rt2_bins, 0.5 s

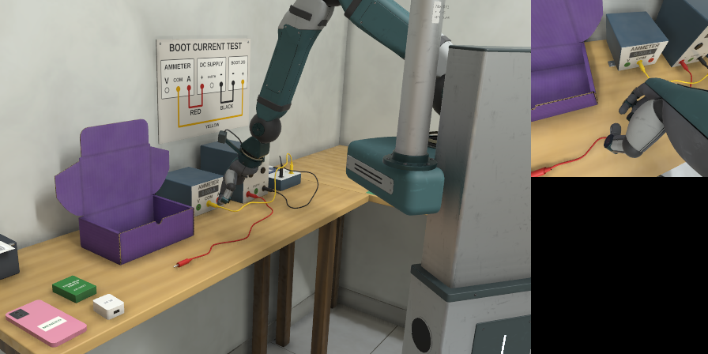R 406 398 89, -30 46 -83, 92 -9 -38, 11, tips 17 28 106, 18 65 107, 7 43 74. Base. Camera -822 677 544, 91 -29 -28, -30 -95 3

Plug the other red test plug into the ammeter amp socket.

0 90 149 123 124 97 189 225 128 128 128 128 128 128 128 128 128 128 128 128
